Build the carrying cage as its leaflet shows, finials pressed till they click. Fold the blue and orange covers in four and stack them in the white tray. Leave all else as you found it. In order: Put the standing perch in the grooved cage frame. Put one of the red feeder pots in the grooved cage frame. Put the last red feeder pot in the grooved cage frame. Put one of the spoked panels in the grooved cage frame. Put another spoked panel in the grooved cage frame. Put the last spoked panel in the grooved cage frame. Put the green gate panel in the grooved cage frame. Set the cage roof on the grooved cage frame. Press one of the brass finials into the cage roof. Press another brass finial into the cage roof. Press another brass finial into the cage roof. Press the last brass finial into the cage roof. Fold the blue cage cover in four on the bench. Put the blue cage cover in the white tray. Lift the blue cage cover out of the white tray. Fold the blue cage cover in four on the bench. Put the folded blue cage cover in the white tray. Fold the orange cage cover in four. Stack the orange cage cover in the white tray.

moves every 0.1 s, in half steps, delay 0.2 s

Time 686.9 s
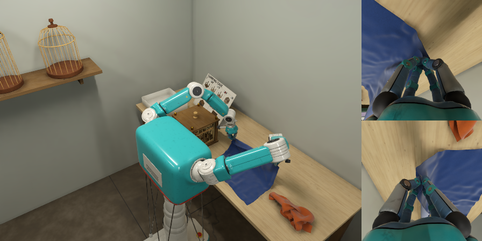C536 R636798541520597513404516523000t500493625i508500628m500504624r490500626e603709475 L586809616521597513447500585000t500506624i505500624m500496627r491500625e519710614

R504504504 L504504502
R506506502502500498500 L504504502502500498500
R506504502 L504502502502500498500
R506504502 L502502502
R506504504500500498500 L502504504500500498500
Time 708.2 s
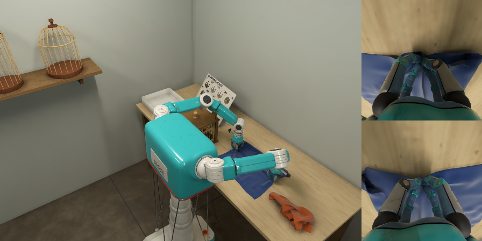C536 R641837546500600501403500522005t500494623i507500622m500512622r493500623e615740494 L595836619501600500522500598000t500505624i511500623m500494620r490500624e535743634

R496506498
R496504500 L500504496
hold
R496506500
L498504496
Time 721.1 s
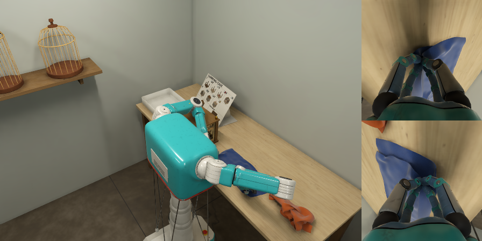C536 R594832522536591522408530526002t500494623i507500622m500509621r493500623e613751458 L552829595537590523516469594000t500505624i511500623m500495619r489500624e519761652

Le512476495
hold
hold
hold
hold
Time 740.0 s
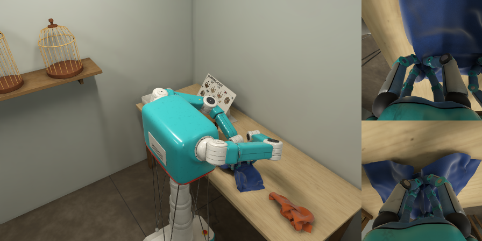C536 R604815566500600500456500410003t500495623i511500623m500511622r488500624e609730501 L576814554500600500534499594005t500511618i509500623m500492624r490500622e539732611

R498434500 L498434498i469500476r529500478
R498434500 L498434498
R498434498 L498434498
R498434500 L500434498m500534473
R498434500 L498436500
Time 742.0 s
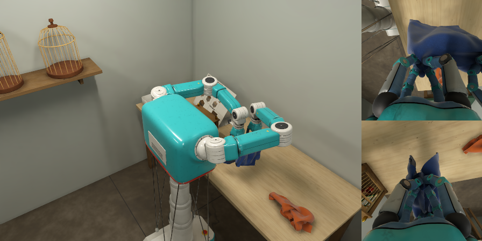C536 R604769567500600499456500410003t500495623i511500623m500511622r488500624e613703496 L576768554499600500534500594005t500510618i509500623m500492624r490500622e541705617

Lt500489493r530500477
Lm500535472
hold
hold
hold
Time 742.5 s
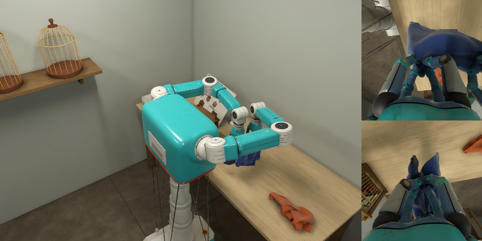C536 R604769567500600499456499410003t500495623i511500623m500511622r488500624e613703496 L576768554499600500534500594004t500510619i509500623m500492624r490500623e541705617

L496498498
hold
hold
hold
hold
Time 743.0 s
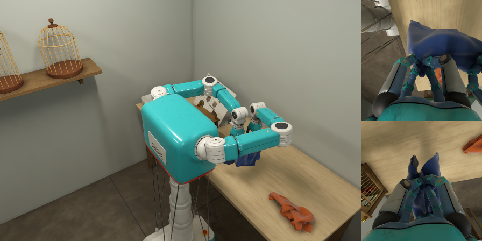C536 R604769567500600499456499410003t500495623i511500623m500511622r488500624e613703496 L576768554500600500534500594004t500510619i509500623m500492624r490500623e541705617

hold
hold
hold
hold
hold
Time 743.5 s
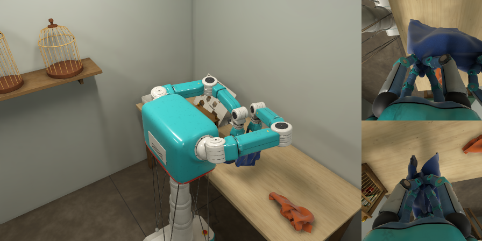C536 R604769567500600499456499410003t500495623i511500623m500511622r488500624e613703496 L576768554499600500534500594004t500510619i509500623m500492624r490500623e541705617

hold
hold
hold
hold
hold
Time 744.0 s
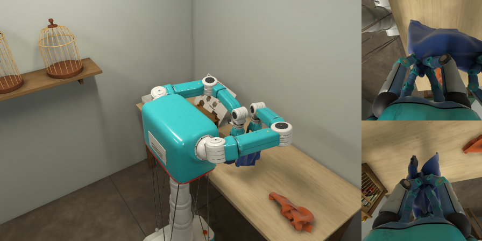C536 R604769567500600499456499410003t500495623i511500623m500511622r488500624e613703496 L576768554499600500534500594004t500510619i509500623m500492624r490500623e541705617

hold
hold
hold
hold
hold
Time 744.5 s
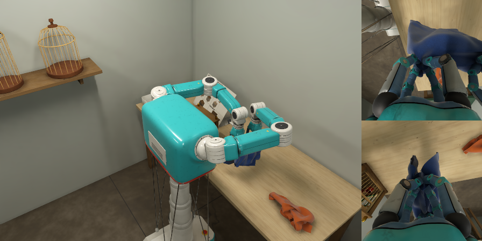C536 R604769567500600499456499410003t500495623i511500623m500511622r488500624e613703496 L576768554499600500534500594004t500510619i509500624m500492624r490500623e541705617

hold
hold
Li467500474
hold
hold
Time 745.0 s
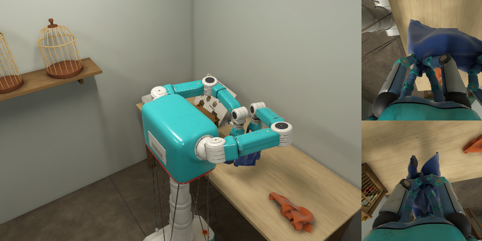C536 R604769567500600499456499410003t500495623i511500623m500511622r488500624e613703496 L576768554499600500534500594004t500510619i509500624m500492624r490500623e541705617

hold
hold
hold
hold
hold
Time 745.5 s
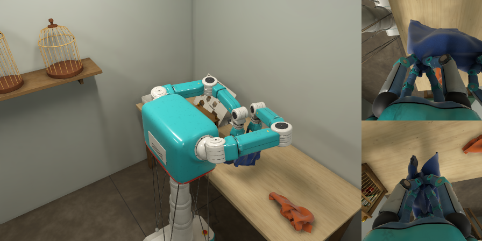C536 R604769567500600499456499410003t500495623i511500623m500511622r488500624e613703496 L576768554499600500534500594004t500510619i509500624m500492625r490500623e541705617

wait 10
R498494498500502500500 L498494498500502500500
R500492498500504500500 L498492500500504498500
R500488496500506500500 L496488502500506496500
R500482494500508500500 L496484502500510494500
R499476490502512500500 L496478502499514492500
R499472488502516500500 L496472504499516492500
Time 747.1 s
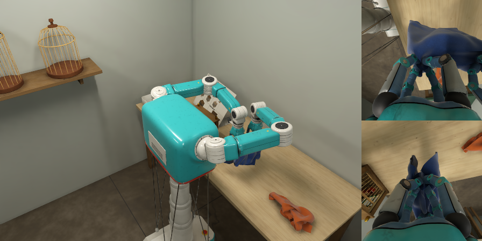C536 R604767566500600499453499412003t500495623i511500623m500511622r488500624e613701495 L576766554502600500539499592004t500510619i509500624m500492625r490500623e540703618

R501468486500520500500 L494468506499520490500
R501462486500522500500 L494464508501524486500
R501458484500524500500 L494460508499526486500
R499456482500526500500 L494456508499526486500
R499456480500526500500 L494456508501528484500
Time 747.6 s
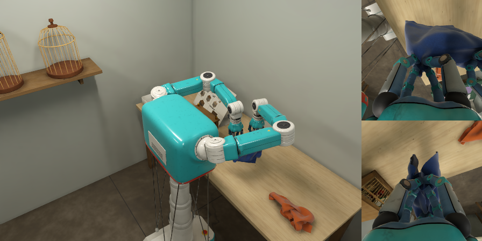C536 R605759563500600500437500422003t500494623i511500623m500511622r488500624e613697491 L575758556512599498556495583004t500510619i509500624m500492625r490500623e538698624

R499456482500526500500 L496456508501528484500
R499456482500526500500 L496458508503528484500
R497456482500526502500 L497456508505528484500
R497456482500526502500 L497456508505526484500
R495456480500526500500 L497456510505526484500
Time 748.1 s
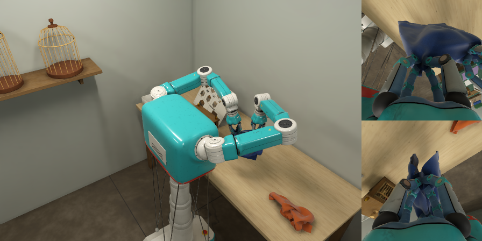C536 R605748558500600500420500440003t500494624i510500623m500511622r488500623e612690486 L575747558525597495574484566004t500510619i509500624m500492625r490500623e534692629

R495456482500526500500 L497456510505528482500
R495456482500528500500 L499456510505528482500
R495456482500528500500 L499456508505526484500
R495456482500526500500 L502456506507526482500
R493456482500526502500 L502456506509526483500
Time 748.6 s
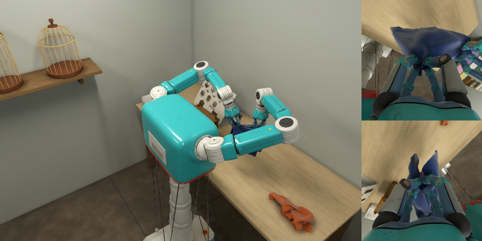C536 R605737553500600500408500462003t500494624i510500623m500511621r489500623e611684481 L575736561538592491584470545004t500510619i509500624m500492625r490500623e530686635

R493456482500526500500 L502458506511524483500
R493460484500524500500 L501460508509522483500
R493460486500524500500 L501462508509522485500
R493466488500520502500 L502466506507520486500
R493470488500518500500 L502470504507516488500
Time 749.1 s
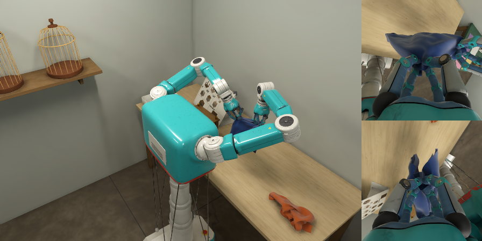C536 R604726549500600500401500484003t500494624i510500623m500510621r489500623e609678477 L577725563550586488586453522004t500510618i509500624m500492625r490500623e526681638

R495476490500514500500 L502476502505514490500
R495480492500510500500e490486493 L500480500504510492500
R496486496500508500500 L500486502502506494500
R496490498 L500490502502504496500
R498494498
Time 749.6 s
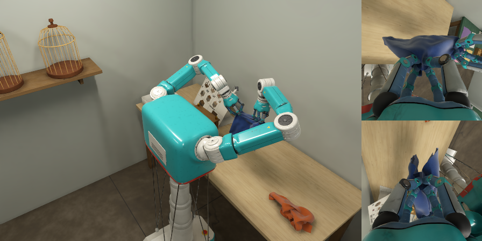C536 R603721547500600500400500496003t500494624i510500623m500510621r489500623e607675475 L578720564555582486583446510004t500510618i509500624m500492625r490500622e523680640

hold
hold
hold
hold
hold
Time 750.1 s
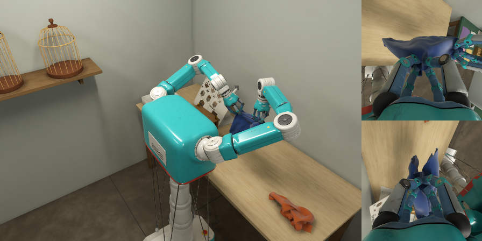C536 R603720547500600500400500496003t500494624i510500623m500510621r489500623e607675474 L578720564556582486583445510004t500510618i509500624m500492625r490500622e523680640

hold
B500500503
B500500508
B500500515
B500500521
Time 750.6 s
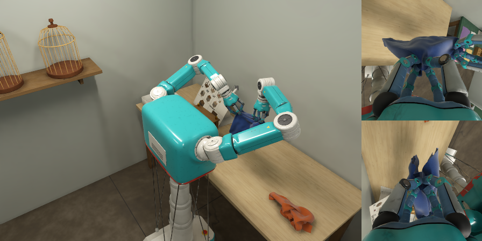C536 R603720547500600500400500496003t500494624i510500623m500510621r489500623e607675475 L578720565556582486583445510004t500510618i509500624m500492625r490500622e522680640

R496496500 B500501526
L496496500 B500502531
B500503536
B500504541
B500505546
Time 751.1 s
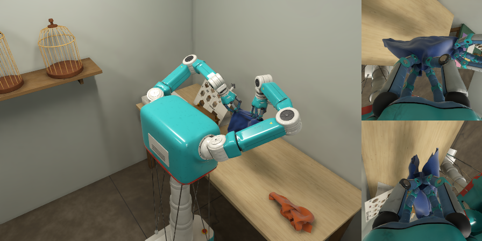C536 R601720557500600500401500486003t500494624i510500623m500510621r489500623e613675486 L575719572557582492582445518004t500510618i509500624m500492625r490500622e512680642

B500507550
B500509554
R498498502 B500511558
L498498502 B500513562
B501514566
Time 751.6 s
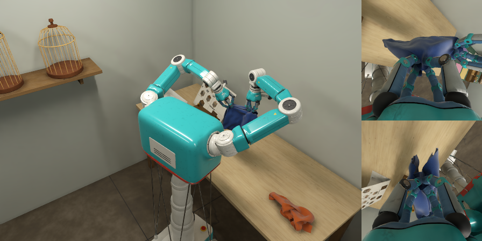C536 R596720576500600500405500468003t500494624i510500623m500510621r489500623e621675508 L567720585557582503577445533004t500510618i509500624m500492625r490500622e493680642

B501516570
B502519572
Rm500474481 B503521577
R498498502 B504523577
B504525575
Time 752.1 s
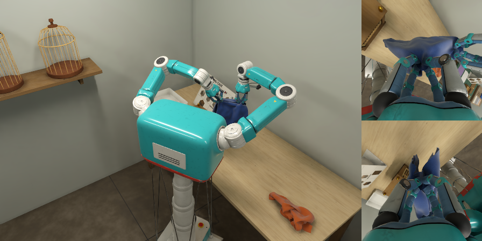C536 R582720600500600500418500443003t500494624i510500623m500510621r489500623e625675542 L552719601554582518565445553004t500510618i509500624m500492625r490500623e465680636

B504527575
B504530573
B504533573
B503535573
Lr530500477 B503538569
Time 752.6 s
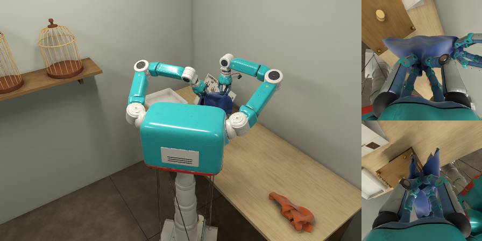C536 R559720625500600500440500420002t500494624i510500623m500510621r489500623e618675583 L530719616546582535545445571004t500510618i509500624m500492625r490500623e436680622

R500496498 B503541568
B502544566
L498498500 B502547564
B502549562
B502552561
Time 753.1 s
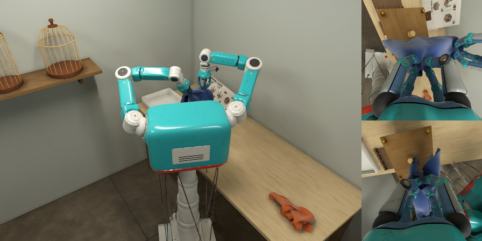C536 R529720643500600500468500405002t500494624i510500623m500510621r489500623e598675622 L504720625532582547520445581004t500510618i509500624m500492625r490500623e414680600

B501555558
B500558556
R500498498 B500560553
B500563551
B500566547
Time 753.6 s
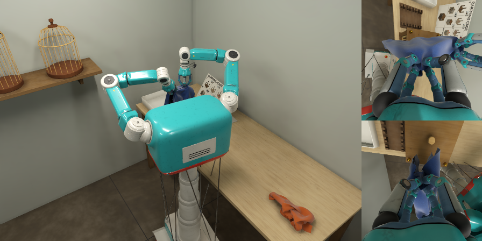C536 R498720650500600500497500400002t500494623i510500623m500509621r489500623e570675650 L479720626517582555496445583004t500509618i509500624m500492625r490500623e400680577

L498498500 B499568544
B498570541
B498572536
B499575530
B500577531
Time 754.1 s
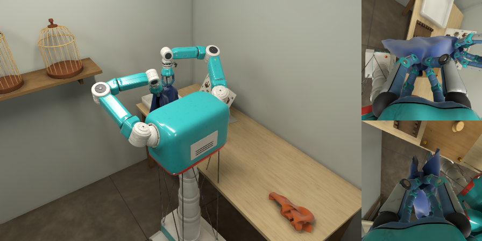C536 R472720650500600500520500402001t500494623i510500623m500509621r489500623e543675667 L459720623505582557477445580004t500509618i509500624m500492625r490500623e394680556

B501577547
B502577562
R490498493 B506578547
B509577516
B509577501
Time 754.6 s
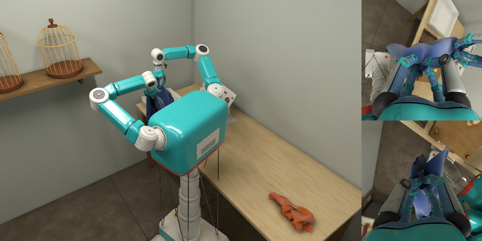C536 R455720643500600500536500407001t500494623i510500623m500509621r489500623e523675672 L447719614495582557464445575004t500509618i509500624m500492625r490500623e393680539

R520496503 B507578494
R508494493 L506494492 B506579488
B505579490
B507579494
B516578496
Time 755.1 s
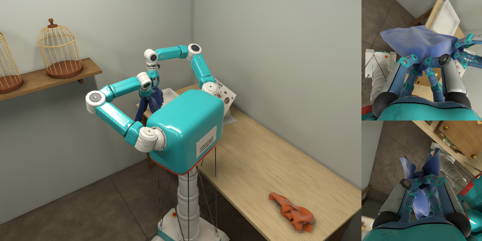C536 R452720644500600500538500407001t500494623i510500623m500509621r489500623e519675674 L445719615494582557462445575004t500509618i509500624m500492625r490500623e392680537

B529578487
B540577481
B549576479
B557575479
B563574479
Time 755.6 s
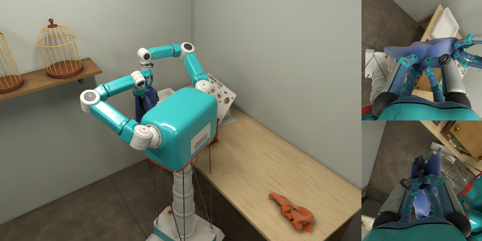C536 R437720652500600500541500409001t500494623i510500623m500509621r489500623e503675683 L430720623492582557460445573004t500509618i509500624m500492625r490500623e381680543

B568573478
B571572478
B571571478
L502498500 B569570478
B565569478
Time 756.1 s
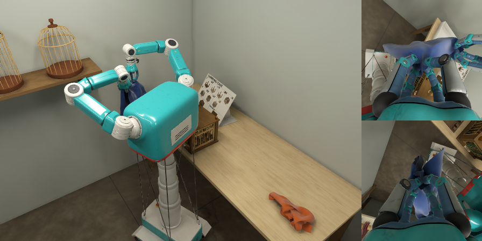C536 R410721672500600500541500409001t500494623i510500623m500509621r489500623e475675704 L403720643492582557460445573004t500509618i509500624m500492625r490500623e354680563

B559568478
B550568477
B540567477
B530567477
B518567476
